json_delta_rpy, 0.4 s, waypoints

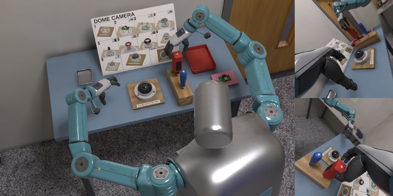R 595 -169 230, 0 0 -100, 26 97 0, 46, tips 16 17 124, 24 78 125, 7 79 125. L 622 178 151, 14 -35 -93, -35 86 -37, 90, tips 15 6 125, 24 -99 126, 6 -100 125. Base. Camera -343 524 1487, 51 -28 -81, -53 -85 -4

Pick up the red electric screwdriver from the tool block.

{"right": {"position": {"x": -0.1, "y": -0.1, "z": -65.1}, "rotation": {"roll": 0.0, "pitch": 0.0, "yaw": -0.2}, "grip": 0.52, "thumb": {"thumb_x": 0.0, "thumb_y": -3.0, "thumb_z": 0.0}, "index": {"index_x": 0.0, "index_y": 1.0, "index_z": 0.0}, "middle": {"middle_x": 0.0, "middle_y": 1.0, "middle_z": 0.0}}, "left": {"position": {"x": 0.0, "y": -0.1, "z": 0.0}, "grip": 0.93, "thumb": {"thumb_x": 0.1, "thumb_y": -0.5, "thumb_z": -0.1}, "index": {"index_x": 0.2, "index_y": 0.3, "index_z": -0.2}, "middle": {"middle_x": 0.0, "middle_y": 0.2, "middle_z": 0.4}}, "base": {"forward": -0.1, "left": -0.1, "turn_left": 0.0}}
